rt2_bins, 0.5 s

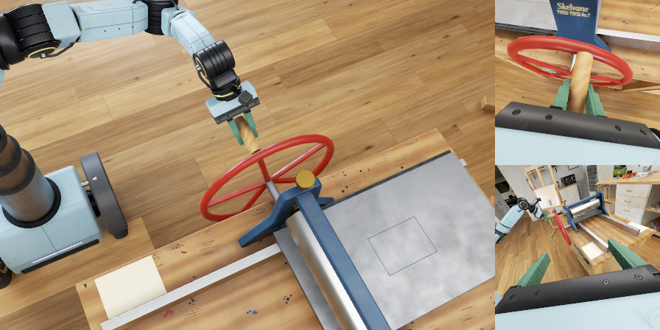R 378 -75 1150, 35 90 -28, 93 -36 -2, 110. L 374 605 1002, 57 16 -81, 0 -98 -19, 28. Camera 898 269 2082, -37 25 -89, 44 90 7

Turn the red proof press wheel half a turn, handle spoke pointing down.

0 128 128 128 128 128 128 0 128 54 80 129 128 128 255
